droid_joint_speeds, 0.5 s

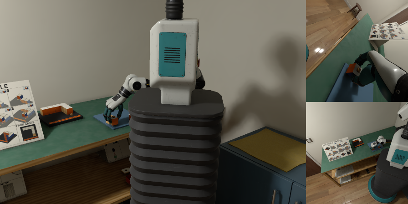R joints -30 38 129 35 -54 -27, 315 -292 49, 17 -17 -97, 71 70 0, 31, tips 15 23 124, 24 69 125, 6 69 125, -9 40 62, -21 39 56. Torso joints 453. Base. Camera -100 1121 639, 14 -94 -32, -99 -15 1

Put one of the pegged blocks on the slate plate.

[0.56, 0.10, -0.18, 0.32, -0.33, -0.06, 0.83, -0.001, -0.002, 0.001, 0.000, 0.000, 0.000, 0.000, 0.000, 0.000, -0.002, 0.000, -0.007, -0.001, 0.002, -0.006, 0.000, 0.000, 0.000, 0.000]
